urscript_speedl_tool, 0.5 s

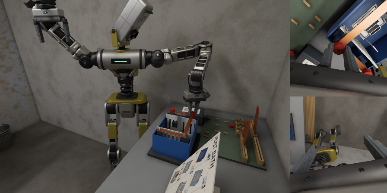R -410 36 759, 0 100 0, -100 0 3, 110. L 257 429 772, -1 100 0, -99 -1 -13, 24. Base. Camera 601, -1 39 92, 100 2 0

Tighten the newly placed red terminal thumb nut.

speedl(in_tool([0.000, 0.000, 0.000, 0.00, 0.00, 0.00]), a=5) # right
rq_move(0) # right
speedl(in_tool([0.000, -0.002, 0.000, 0.01, 0.00, 0.52]), a=5) # left
rq_move(164) # left
set_base([0.000, 0.000, 0.000])
